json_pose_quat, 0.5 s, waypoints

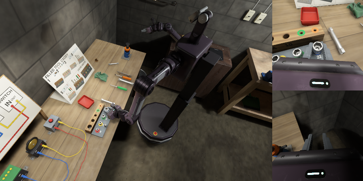R 642 -281 221, 83 3 -56, 3 -100 -1, 30. L 291 590 47, 82 3 -58, 4 -100 0, 29. Base. Camera -160 976 1100, 31 -52 -79, -76 -64 13
{"right": {"position": [0.642, -0.281, 0.221], "rotation": [0.010, -0.884, -0.010, -0.467], "gripper": 0.030}, "left": {"position": [0.291, 0.590, 0.047], "rotation": [0.010, -0.888, -0.018, -0.459], "gripper": 0.029}, "base": [0.000, 0.000, 0.000]}

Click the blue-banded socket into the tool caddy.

{"right": {"position": [0.642, -0.281, 0.220], "rotation": [0.009, -0.884, -0.010, -0.467]}, "left": {"position": [0.291, 0.589, 0.036], "rotation": [0.009, -0.891, -0.019, -0.454], "gripper": 0.000}}
